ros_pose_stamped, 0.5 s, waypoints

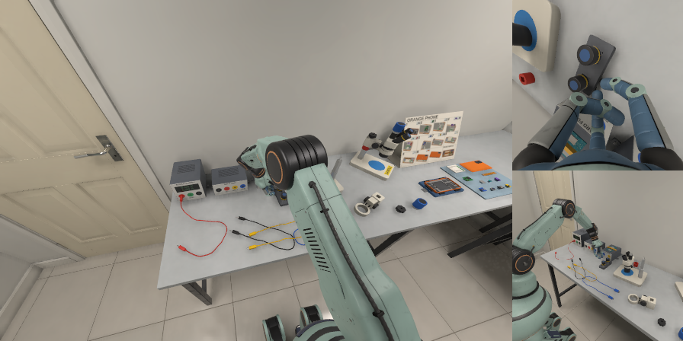R 564 -13 827, -3 -48 -88, 6 88 -48, 21, tips 0 28 101, 12 7 147, -12 7 147. Base. Camera 54 192 1498, 70 -16 -70, -22 -98 0
pose: {position: {x: 0.5638, y: -0.0125, z: 0.8272}, orientation: {x: -0.032, y: -0.969, z: 0.246, w: 0.010}}
gripper: {position: 0.0209}
thumb: {thumb_x: 0.0000, thumb_y: 0.0280, thumb_z: 0.1015}
index: {index_x: 0.0116, index_y: 0.0069, index_z: 0.1466}
middle: {middle_x: -0.0121, middle_y: 0.0068, middle_z: 0.1466}
base: {forward: 0.0000, left: 0.0000, turn_left: 0.000}

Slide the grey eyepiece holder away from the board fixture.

pose: {position: {x: 0.5646, y: -0.0214, z: 0.7812}, orientation: {x: 0.012, y: -0.966, z: 0.256, w: -0.002}}
gripper: {position: 0.0207}
thumb: {thumb_x: 0.0000, thumb_y: 0.0280, thumb_z: 0.1025}
index: {index_x: 0.0113, index_y: 0.0069, index_z: 0.1465}
middle: {middle_x: -0.0126, middle_y: 0.0073, middle_z: 0.1469}
base: {forward: 0.0000, left: 0.0001, turn_left: 0.000}
